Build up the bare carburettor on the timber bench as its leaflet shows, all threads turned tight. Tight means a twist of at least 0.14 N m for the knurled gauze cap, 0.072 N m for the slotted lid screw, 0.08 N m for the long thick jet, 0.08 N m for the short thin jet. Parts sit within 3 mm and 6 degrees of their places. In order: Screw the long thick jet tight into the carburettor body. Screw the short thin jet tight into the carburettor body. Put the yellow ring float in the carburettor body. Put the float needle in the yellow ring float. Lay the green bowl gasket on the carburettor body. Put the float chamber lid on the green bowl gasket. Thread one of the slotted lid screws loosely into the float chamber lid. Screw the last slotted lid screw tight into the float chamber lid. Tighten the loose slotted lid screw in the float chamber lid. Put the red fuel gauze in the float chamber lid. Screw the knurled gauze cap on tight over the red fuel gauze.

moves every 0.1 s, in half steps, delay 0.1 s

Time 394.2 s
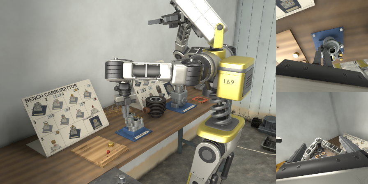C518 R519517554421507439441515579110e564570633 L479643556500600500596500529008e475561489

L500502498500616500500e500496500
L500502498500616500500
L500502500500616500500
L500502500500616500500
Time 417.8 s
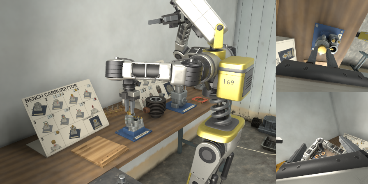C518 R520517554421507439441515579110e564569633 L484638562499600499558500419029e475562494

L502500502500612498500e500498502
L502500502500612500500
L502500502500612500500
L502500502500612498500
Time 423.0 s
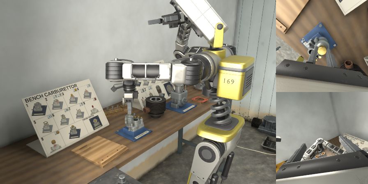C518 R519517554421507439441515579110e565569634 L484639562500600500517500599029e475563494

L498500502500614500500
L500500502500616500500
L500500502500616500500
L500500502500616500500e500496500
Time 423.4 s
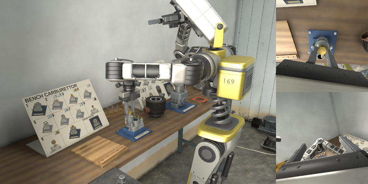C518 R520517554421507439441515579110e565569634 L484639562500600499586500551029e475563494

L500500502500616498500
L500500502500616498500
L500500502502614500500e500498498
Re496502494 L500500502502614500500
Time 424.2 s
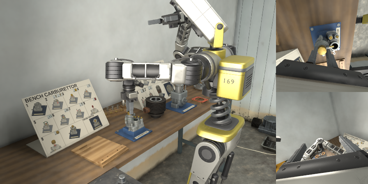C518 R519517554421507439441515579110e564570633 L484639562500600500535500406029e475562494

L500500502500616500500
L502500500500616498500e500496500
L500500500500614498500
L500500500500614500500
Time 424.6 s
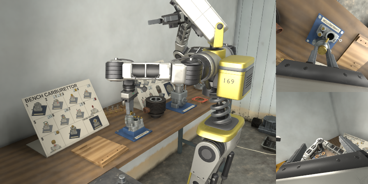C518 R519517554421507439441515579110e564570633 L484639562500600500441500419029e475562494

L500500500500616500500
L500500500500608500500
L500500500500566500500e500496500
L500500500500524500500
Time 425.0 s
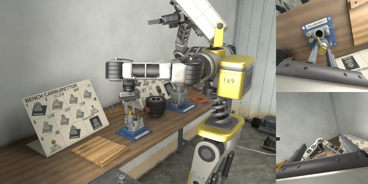C518 R519517554421507439441515579110e564570633 L484639562500600500402500480029e475562494

hold
hold
L500500500500450500510
L500500500500402500507
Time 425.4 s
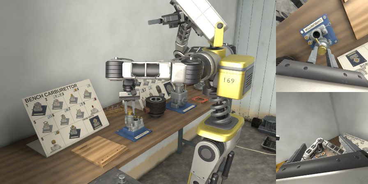C518 R519517554421507439441515579110e564570633 L484639562500600500400500491029e475562494

L500500500500386500500e500498498
L500500500500386500500
L500500500500386500500
L500500500500384500500e500500498
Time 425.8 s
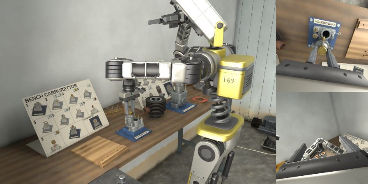C518 R519517554421507439441515579110e564570633 L484639562500600500437500422036e475562494

L500500500500384500500
L500498500500384500500
L500500500500384500500e502496502
L500500500500386500500
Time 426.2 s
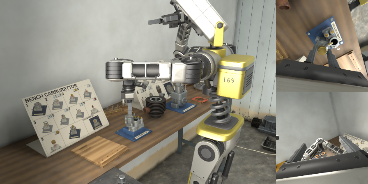C518 R519517554421507439441515579110e564570633 L484639562500600500519500402036e475562494

L500498500500386500500
L500498500500384500500
L502502500500384500500
L500500500500384500500
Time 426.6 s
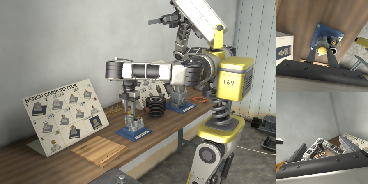C518 R520517554421507439441515579110e564570633 L484639562500600500588500452036e475562494

L500500500500386500500e500494504
L500500500500386500500
L500500500500384500500
L500500500498384500500
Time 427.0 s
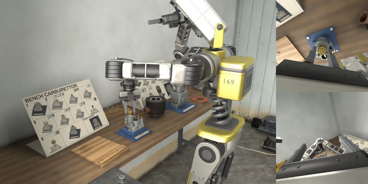C518 R520517554421507439441515579110e564570633 L484639562500600500593500536036e475562494

L500500500498386500500
L500500500500386500500
L500500500500384502500e500496502
L500500500500384500500
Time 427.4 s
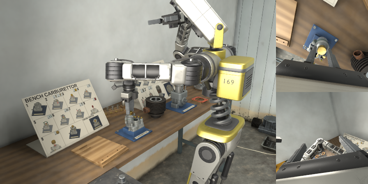C518 R519517554421507439441515579110e564570633 L484639562500600500532500595036e475563494

L500500500500384500500
L500500500500384500500
L500498500500386500500
L500500500500394500500e500498500
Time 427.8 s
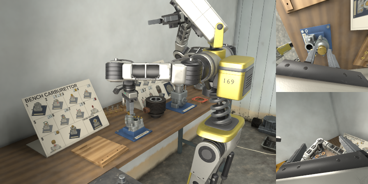C518 R519517554421507439441515579110e564570633 L484639562500600500448500585036e475563494

L500502500500434500500
L500500500500476500500
hold
hold
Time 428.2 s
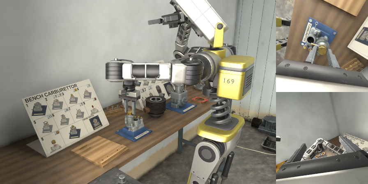C518 R519517554421507439441515579110e564570633 L484639562500600500413500548036e475563494

L500500500500550500464
L500500500500598500500
L500500500500614500500
L500500500500614500500e500496502
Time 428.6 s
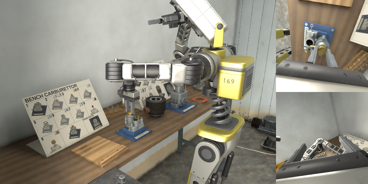C518 R519517554421507439441515579110e564570633 L484639562500600500435500576029e475563493

L500500500500614500500
L500500500500616500500
L498500500500616500500
Re500498500 L498500502500616500500e500494504
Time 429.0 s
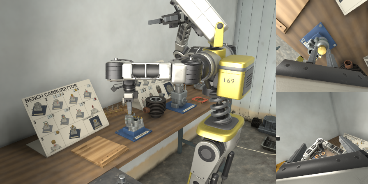C518 R519517554421507439441515579110e564570633 L484639562500600500516500599029e475563493

L498500502500616500500
L500500502500616500500
L500500502500614500500
L500500502502614500500
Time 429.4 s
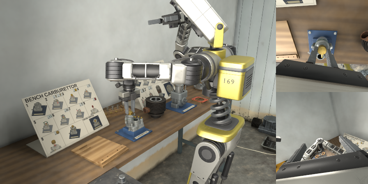C518 R519517554421507439441515579110e564569633 L484639562500600499591500541029e475563494

L500500502502616500500e500496498
L500500502500616500500
L500500502500616500500
L500500502500616498500
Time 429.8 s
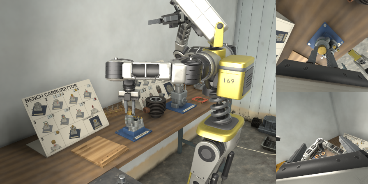C518 R519517554421507439441515579110e564569633 L484639562500600500594500466029e475562494

L500500502500616498500e500498500
L500500502500616500500
L500500502500614500500
L502500502500614498500e500498500
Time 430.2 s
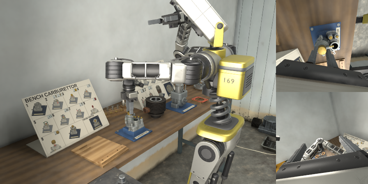C518 R519517554421507439441515579110e564569633 L484639562500600500534500406029e475562494

L502500502500616498500
L502500500500616500500
L502500500500616500500
L500500500500616498500e500496500
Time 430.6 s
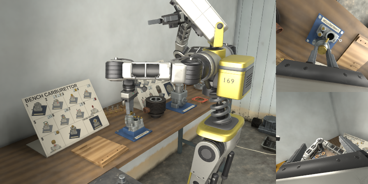C518 R519517554421507439441515579110e564569633 L484639562500600500441500419029e475562494

L500500500500616498500
L500500500500606500500
L500500500500566500500
L500500500500524500500
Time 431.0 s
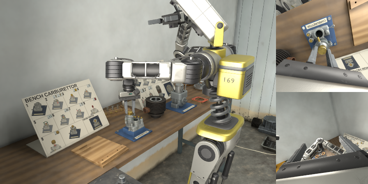C518 R520517554421507439441515579110e564569633 L484639562500600500402500480029e475562494

hold
hold
L500500500500452500510
L500500500500406500507
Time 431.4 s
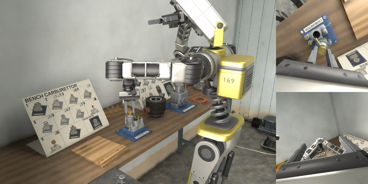C518 R519517554421507439441515579110e564569633 L484639562500600500400500490029e475562494

L500500500500390500500
L500500500500388500500
L500500500500386500500e500500498
L500500500500386500500
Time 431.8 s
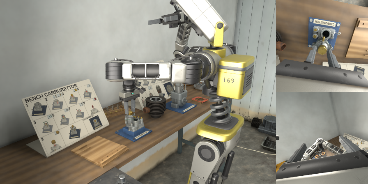C518 R519517554421507439441515579110e564569633 L484639562500600500435500424036e475563494

L500500500500388500500
L500500500500388500500e498500500
L500500500500388500500
L500500500500388500500
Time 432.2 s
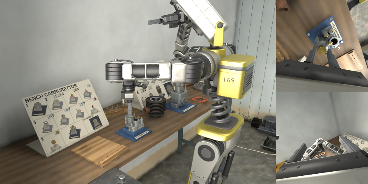C518 R519517554421507439441515579110e564569633 L484639562500600500526500403036e475563494

L500500500500388500500e498500500
L500500500500388500500
L500500500500388500500
L500500500500386500500
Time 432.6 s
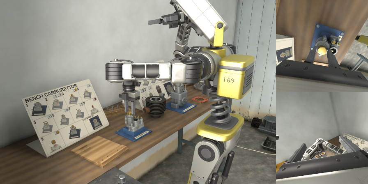C518 R519517554421507439441515579110e564569633 L484639562500600500584500446036e475564493

L500500500500386500500e498496502
L500500500498388500500
L502498500498388500500
L500500500500388500500
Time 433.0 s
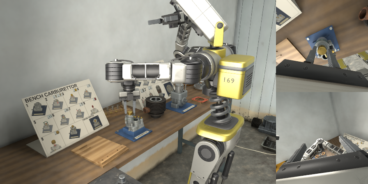C518 R519517554421507439441515579110e564569633 L484639562500600500592500539036e475564494

L500500500500388502500
L500500500500388500500
L500500500500388500500e500502500
L500500500500388500500
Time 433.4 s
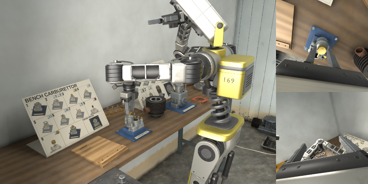C518 R519517554421507439441515579110e564569633 L484639562500600500542500591036e475565493

L500500500500388500500
L500500500500394500500
L500500500500434500500e500498504
L500500500500478500500
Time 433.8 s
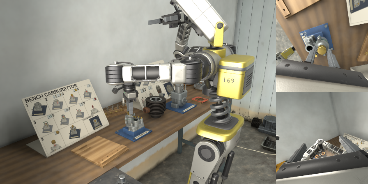C518 R519517554421507439441515579110e564569633 L484639562500600500455500589036e475565493

hold
hold
L500500500500548500464
L500500500500594500500
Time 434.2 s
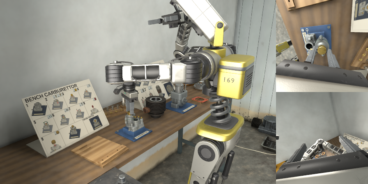C518 R519517554421507439441515579110e564569633 L484639562500600500452500588036e475565493

L500500500500610500500
L500500500500612500500
L500500500500614500500e498490504
L500500502500614500500
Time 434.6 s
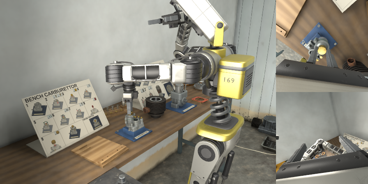C518 R519517554421507439441515579110e564570633 L484639562500600500537500593029e475564493

L500500502500612500500
L500500502500612500500
L500500502502612500500
L500500502502612500500e500494500
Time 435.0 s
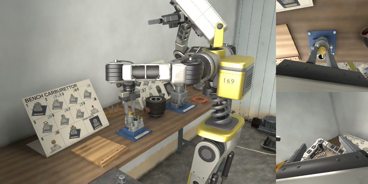C518 R519517554421507439441515579110e564569633 L484639562500600499590500543029e475564493

L500500502500612500500
L500500502500614500500
L500500502500614498500
L500500502500612498500
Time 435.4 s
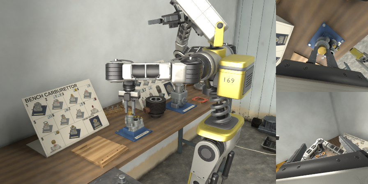C518 R519517554421507439441515579110e564569633 L484639562500600499592500460029e475563494

L500500502500612500500e498496500
L500500502502614500500
L500500500500614498500
L498500500500612500500
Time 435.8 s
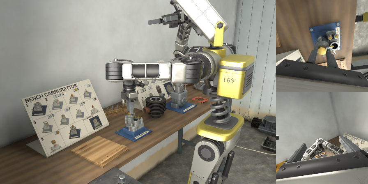C518 R520517554421507439441515579110e564569633 L484639562500600500520500402029e475563494

L496500500500612500500e498494502
L498500502500616500500
L500500502500614500500
L500500500500614500500
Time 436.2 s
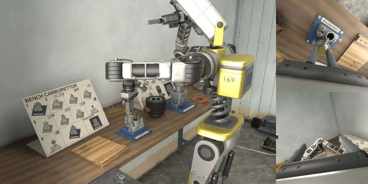C518 R519517554421507439441515579110e565569633 L484639562500600500449500414030e475563494

L500500500500614500500
L500500500500606500500e502492502
L500500500500568500500
L500500500
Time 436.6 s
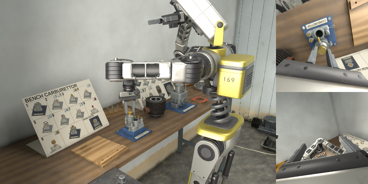C518 R519517554421507439441515579110e565569633 L484639562500600500401500486029e475562494

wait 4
L500500498
hold
hold
L500500496500502500510
L500500496500502500508
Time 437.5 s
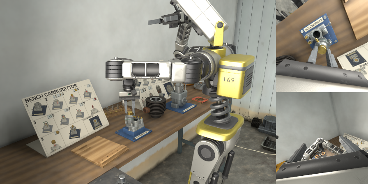C518 R519517554421507439441515579110e565569633 L484639562500600500401500490028e475562494

L500500498
hold
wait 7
L500500502
hold
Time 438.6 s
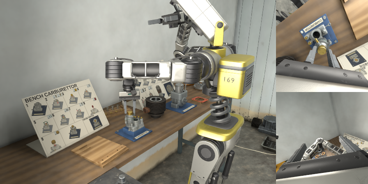C518 R519517554421507439441515579110e565569633 L484639562500600500400500490036e475562494

hold
hold
L500486500500500500534
L500472500500496500500
L502456498500484500500
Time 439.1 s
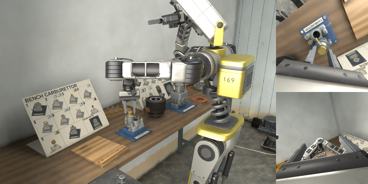C518 R519517554421507439441515579110e565569633 L484637562500600500400500490067e475561493

L504448496502464502500
L507462493506436503500
L509482491510410505500
L509492489512398503500
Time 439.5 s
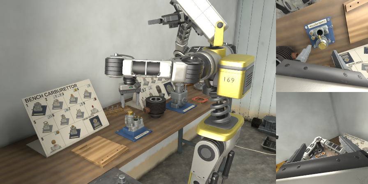C518 R520517554421507439441515579110e565569633 L485629561498600502407499463070e475557490

L509494489514396501500e502494480
L511494489514396499500
L511492491516396499500
L511492491518396497500
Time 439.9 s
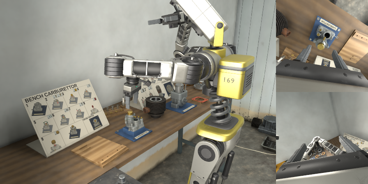C518 R519517554421507439441515579110e564569633 L487627559492599509460505409070e475557485

L509492489520396494500
L509492489521396492500e502502474
L511492489523398492500e502502476
L511492489525398490500e504508482
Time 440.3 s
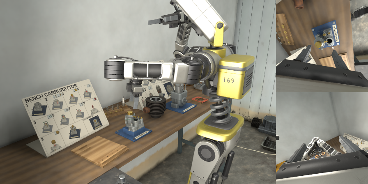C518 R519517554421507439441515579110e564569633 L489625557486598515536519409070e476558481

L511494489525398488500e502510478
L509492491527400486500
L509490491529400486500
L511492489531400483500
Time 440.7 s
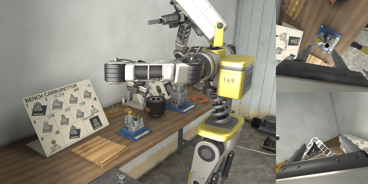C518 R519517554421507439441515579110e564569633 L492623554481596521590526464070e477560476

L509492489531402481500
L509492489531408481500e503512484
L509494491529416482500e505508486
L507496493523438486500e503506490
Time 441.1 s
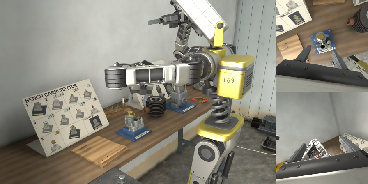C518 R519517554421507439441515579110e564569633 L494621552475593527591513539070e477563472

L504498496515462491500
L502498498506482496500
hold
L500500502500500500500
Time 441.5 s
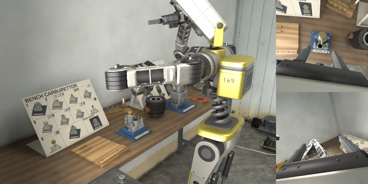C518 R519517554421507439441515579110e564569633 L495621551473591530574500567070e478564470

hold
hold
hold
hold
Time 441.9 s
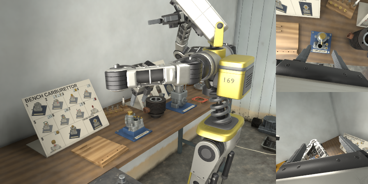C518 R519517554421507439441515579110e564569633 L495621551473591530574500568070e478564470

hold
hold
hold
hold
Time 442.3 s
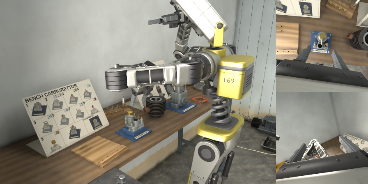C518 R519517554421507439441515579110e564569633 L495621551473591530574500567070e478564470

done
